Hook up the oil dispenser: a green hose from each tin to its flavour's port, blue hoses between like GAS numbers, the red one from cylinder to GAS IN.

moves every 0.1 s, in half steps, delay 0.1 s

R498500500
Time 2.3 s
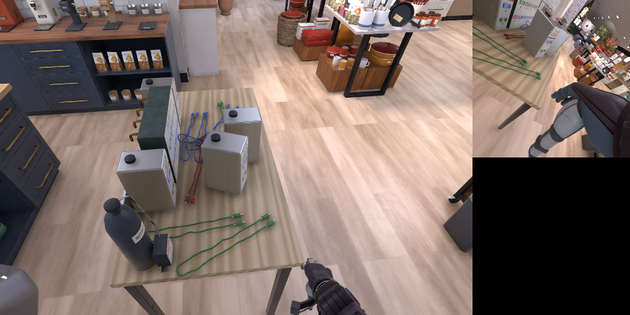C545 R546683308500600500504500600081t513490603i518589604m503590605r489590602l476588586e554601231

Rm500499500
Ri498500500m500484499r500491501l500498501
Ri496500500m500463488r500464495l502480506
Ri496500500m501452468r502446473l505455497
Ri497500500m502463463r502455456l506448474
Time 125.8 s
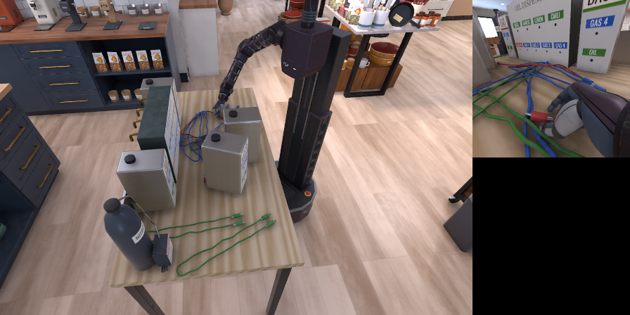C545 R475740571527572436409497458013t512521604i513557605m505536562r492534556l482533550e516663644

R508500500
R511500494
R512500488
R508500488
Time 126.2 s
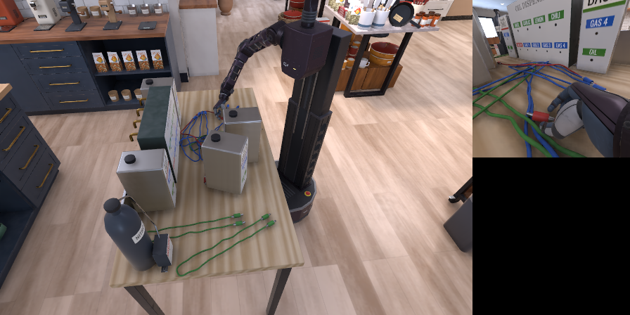C545 R477740571527572436409497458012t513522604i513557605m505536562r492534556l482533550e517663644

hold
hold
hold
hold
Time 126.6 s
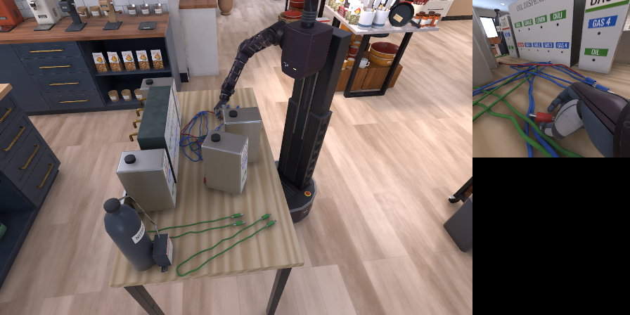C545 R477740570527572436409497458012t512522604i513557605m505536562r492534556l482533550e517664644

R504500499
Rt501505500i500496500
R504500499t500505500
Ri500495500
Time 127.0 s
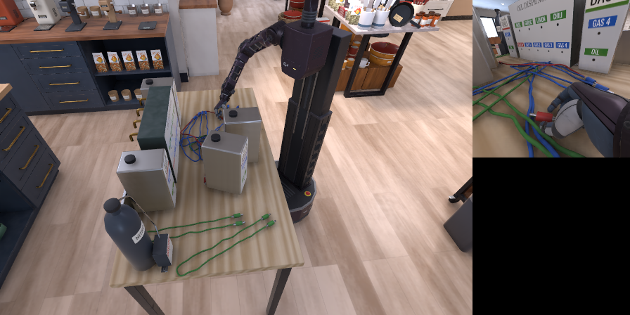C545 R478740570527572436409497458010t513524604i513555605m505536562r492534556l482533550e517664644

Rt500504500i500495500
Rt500502500i500495500
Rt501505499i501495499
Rt501518494i503483493m500500498r500500498l500500498
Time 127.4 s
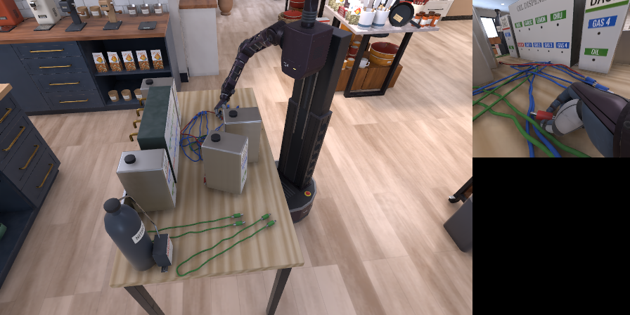C545 R478740570527572436409497458006t513526605i513552606m505536562r492534556l482533550e518664644

Rt503529488i505473487m500500497
Rt504532485i506470484r500500497l501500498
R502494498t504531485m500500497l501500498
R502486498m500500497r500500498
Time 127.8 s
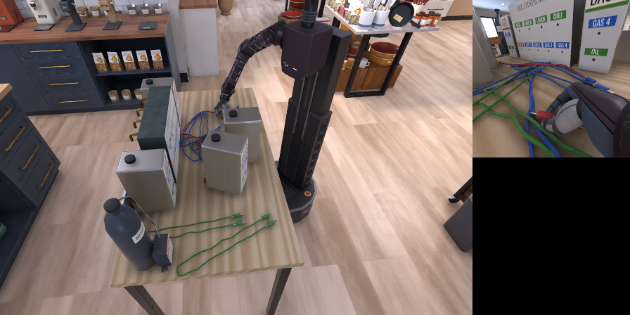C545 R478740570527572436409497458003t512528605i514550605m506536560r492534553l482533548e518664644

R502470498r500500498l500500498
R502456498t504531485m500500497r500500498l500500498
R502450498
R502458498m500500497r500500498l500500498
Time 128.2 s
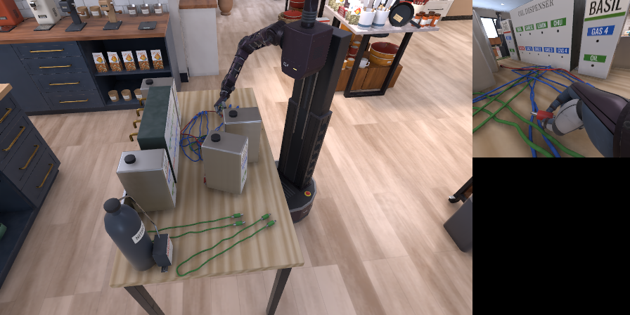C545 R478733570527572436409497459003t512528604i513550605m506537556r492534551l482533546e517660647

R502474498
hold
Rm500501498r500501498l500501499
hold
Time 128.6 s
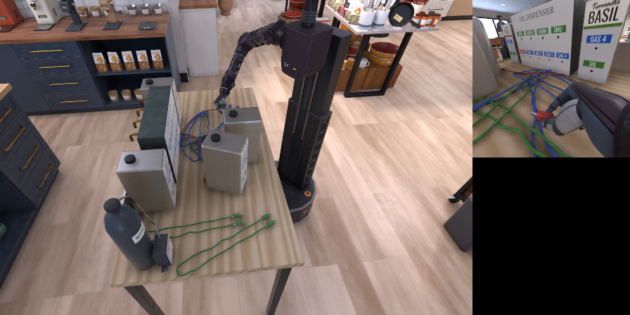C545 R478728570527572436409497458003t511528604i513550605m506537554r492534550l482533544e516655649

hold
hold
Rr499501499l500501499
hold
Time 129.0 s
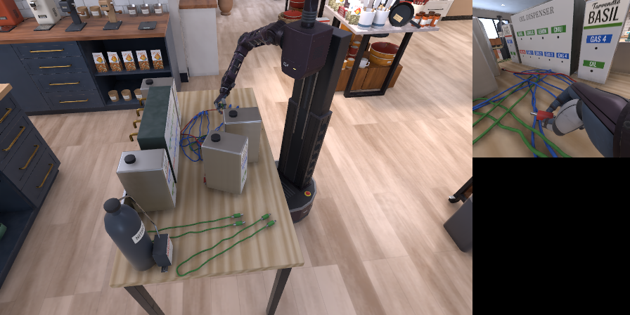C545 R478728570527572436409497458003t511528604i513550605m506538553r492535548l482534544e516656649

hold
hold
hold
hold
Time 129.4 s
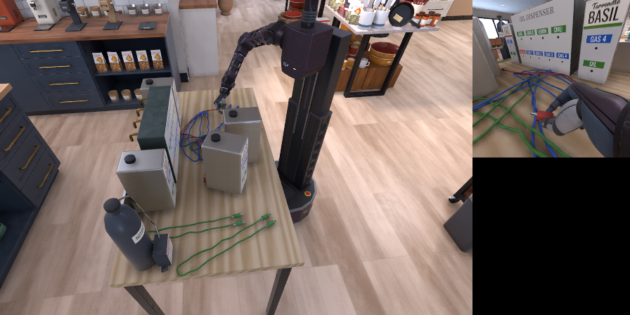C545 R478728570527572436409497458003t511528604i513550605m506538553r491535547l482535543e516656649

hold
hold
hold
hold
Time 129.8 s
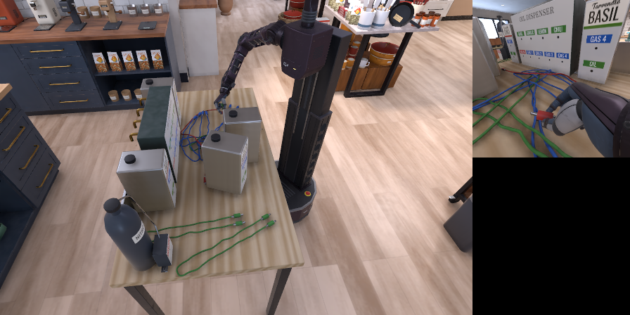C545 R478728570527572436409497458003t511528604i513550605m506538553r491535547l482535543e516656649

hold
R500498498502500500500
R496492503505506495500
R494484509508512490500
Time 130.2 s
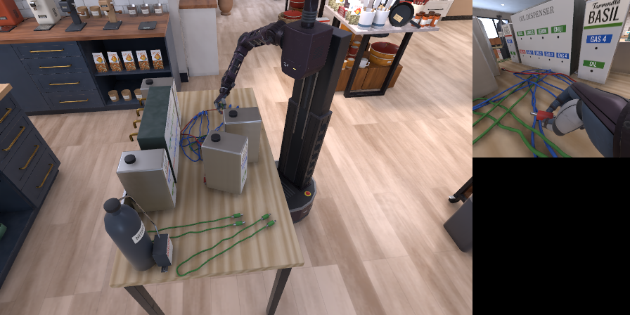C545 R478728570527572436409498459003t511528604i513550605m506538553r491535547l482535543e516655649

R489474516513520483500
R484466521517528474500
R481460528522538465500
R480454532523544461500
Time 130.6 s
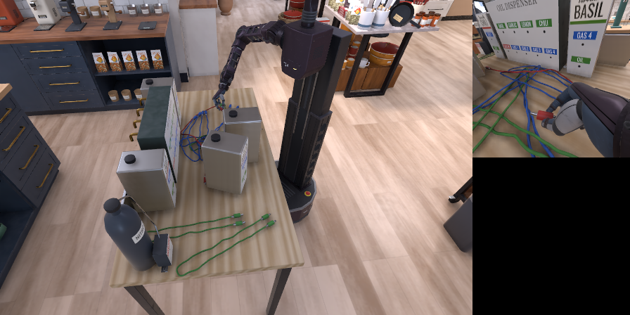C545 R475723574528574439404515474003t511528604i513550605m506538553r491535547l482535543e512647651

R478450533516546458500
R476448535509544462500
R473444540497544464500
R472440544488544468500t510530486r500501499
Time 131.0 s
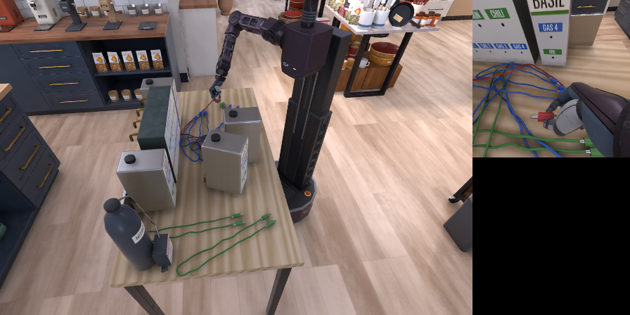C545 R470713581529572437410542507002t508529604i514550605m506538553r491535547l482535543e502626648

R469436549480548471500
R471438548473552475500
R468438547467554476500e527454513
R466442543463552479500e517458503
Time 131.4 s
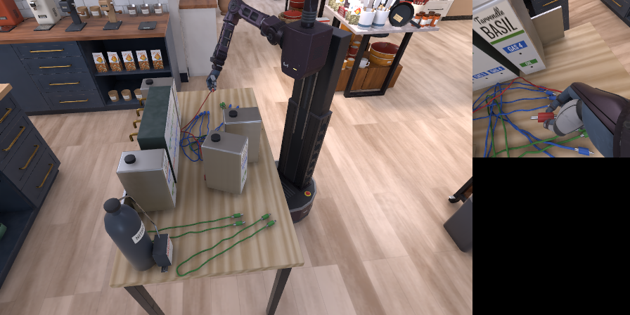C545 R463700590516556419426562527002t508529604i514550605m506538553r491536547l482535543e502609647

R464448535466546484500t511530485
R464458527469540490500
R473470517478530492500
R484480511485520495500
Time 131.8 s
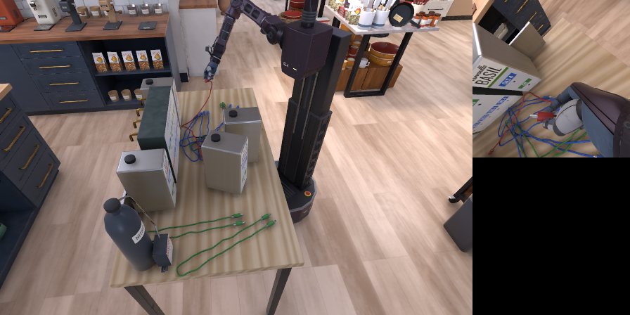C545 R455689597494534406443576532003t510528604i514550605m506538553r491536547l482535543e505602647

R493490503491510498500
hold
hold
hold
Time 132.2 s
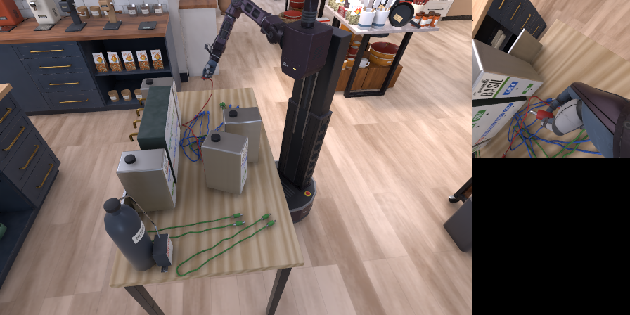C545 R453687599488529405446578531003t513528604i513550606m506538553r491536547l482535543e506601648

hold
hold
hold
hold
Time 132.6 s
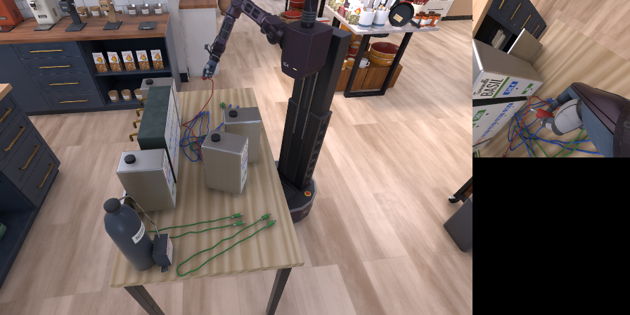C545 R453687598488529405446578531003t515528604i513550606m506538553r491536547l482535543e506601648

hold
Rt502530485
hold
hold
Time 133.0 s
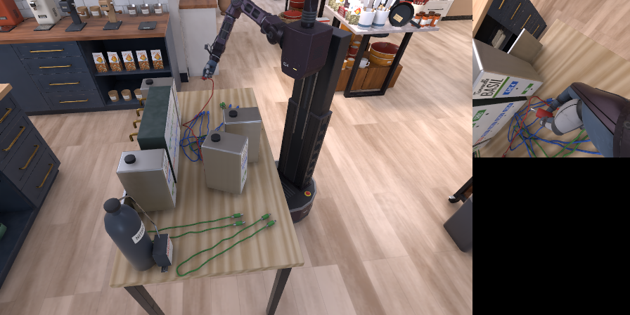C545 R453687598488529405446578531003t515529604i513550606m506538553r491536547l482535543e506601648

hold
hold
Rt501530485
hold
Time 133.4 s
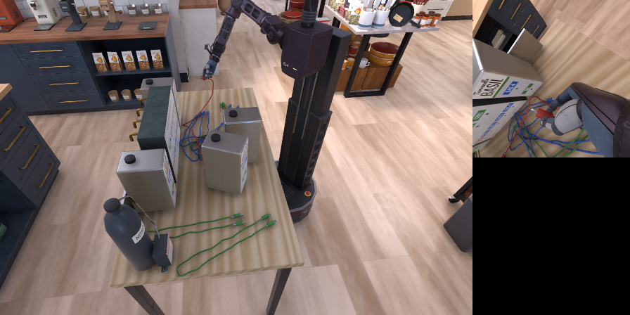C545 R453687598488529405446578531003t515529604i513550606m506538553r491536547l482535543e506601648

hold
hold
hold
hold
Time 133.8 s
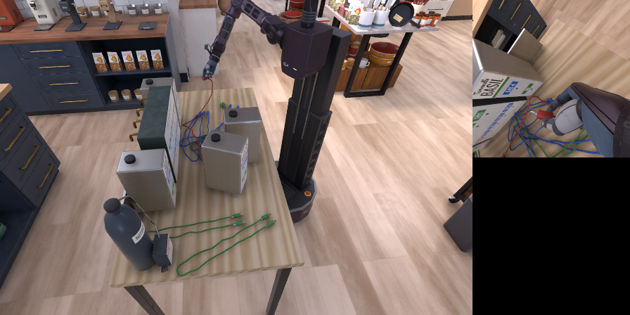C545 R453687598488529405446578531003t512529604i513551606m506538553r491536547l482535543e506601648

hold
Rt505529486i506469483
hold
hold
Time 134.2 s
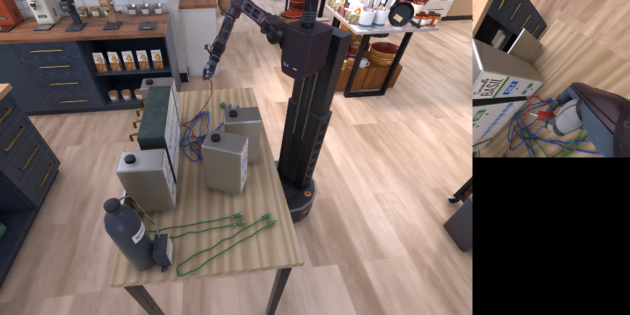C545 R453687598488529405446578531002t510529604i513551606m506538553r491536547l482535543e506601648

hold
hold
Rt509529486
hold
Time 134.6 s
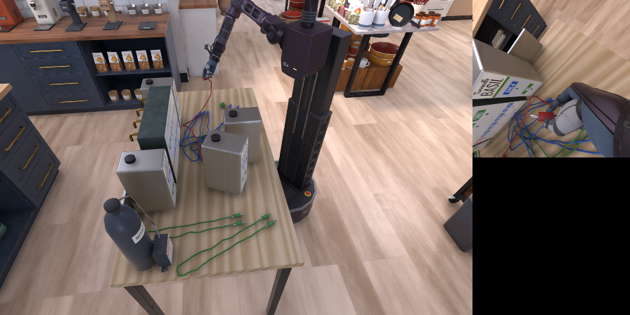C545 R453687598488529405446578531002t508529604i514550606m506538553r491536547l482535543e506601648

hold
hold
hold
hold
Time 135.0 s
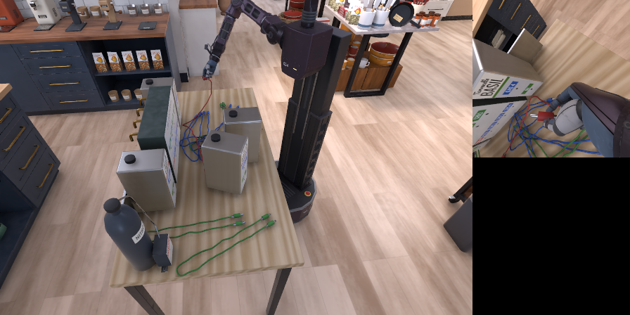C545 R453687598488530405446578531002t509529604i514550606m506538553r491536547l482535543e506601648

R502498498504504499500
R502498498508508500500
R504496497514510499500
R504496497518512499500
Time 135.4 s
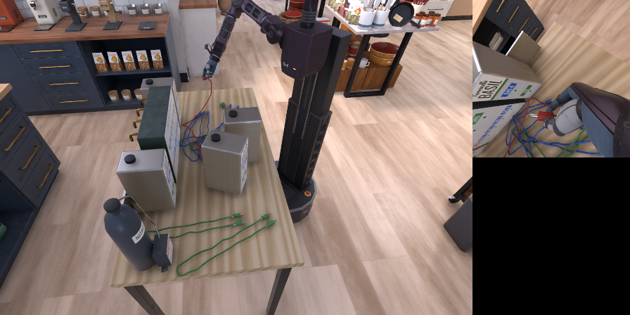C545 R453687599485533407447577536002t509529604i514550606m506538553r491536547l482535543e507601649

R506498497520516496500t510529486e544534540
R507498493522516496500
R505496493524518495500e522536520
R503496493527520495500
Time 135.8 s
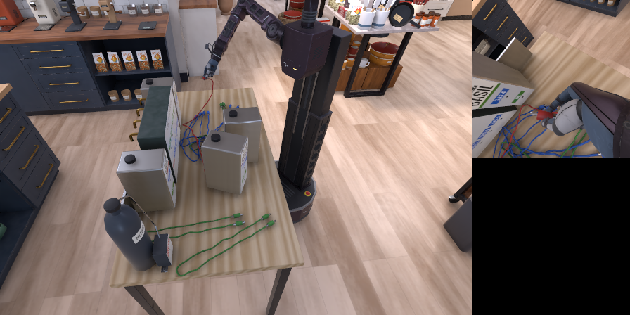C545 R454687599477546414454572552003t512529604i514550606m506538553r491536547l482535543e514606655

R500498492529522494500
R501496494527522495500t503530485
R501496496524518495500
R501498496520512496500t500530486
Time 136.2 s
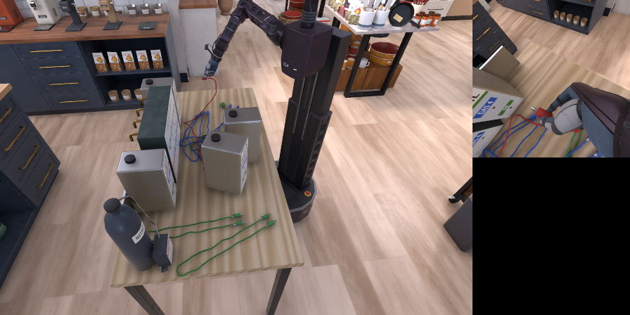C545 R454687598467562429466562570003t517529604i513550606m506538553r491536547l482535543e514611656

R501498496514508497500
hold
R502498498502502500500
hold
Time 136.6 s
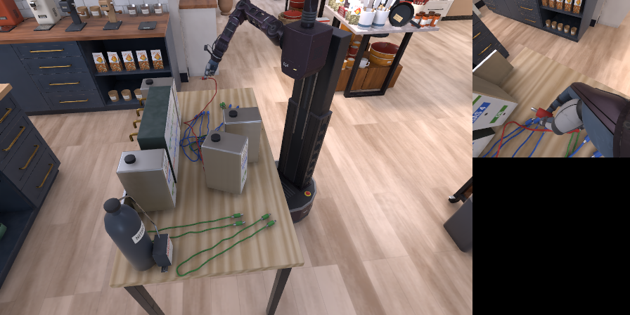C545 R454687598465568436470557577003t515529605i513550606m506538553r491536547l482535543e512613655

hold
hold
Rt500530485
hold
B502503498
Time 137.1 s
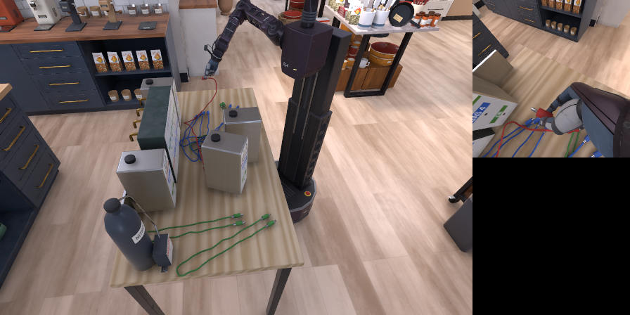C545 R454687598465568436470557577003t515529605i513550606m506538553r491536547l482535543e512613655

B509511491
B519523481
B528534473
B534541468
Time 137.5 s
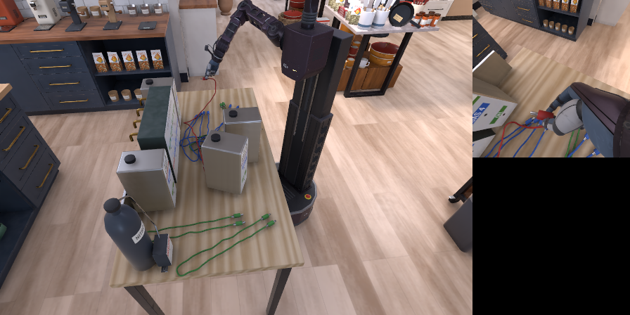C545 R455687596462568437473557578003t510529604i513550606m506538553r491536547l482535543e514613651

B538544465
B537543465
Rt509528486i506469482 B532538469
B526531475
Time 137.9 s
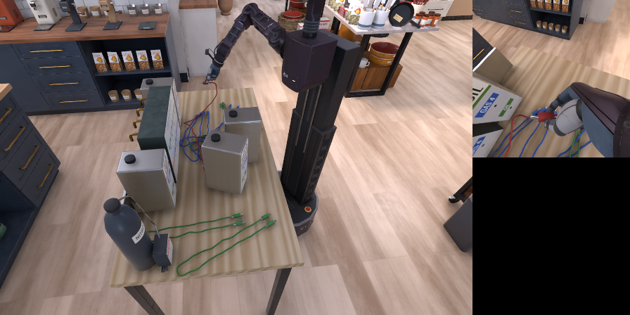C545 R456687584456568441481557580002t507530604i514550606m506538553r491536547l482535543e521613635

B516519484
B507508494
Rt511529486i506470483
hold
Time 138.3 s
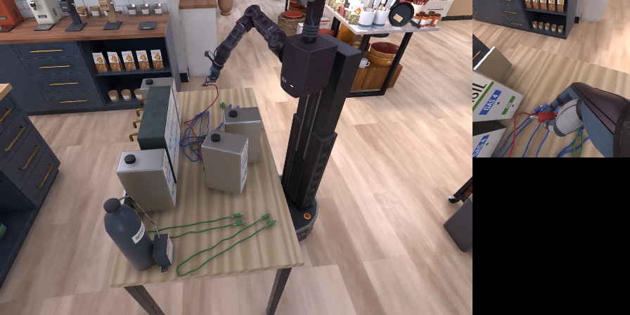C545 R456687580454568443484557581002t507529604i514550605m506538553r491536547l482535543e524613626

hold
hold
R500498492
hold
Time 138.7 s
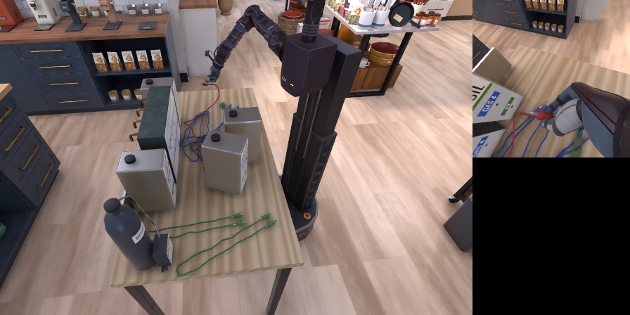C545 R456687581454568443484557581003t511528604i513550605m506538553r491536547l482535543e523613626

hold
hold
hold
hold
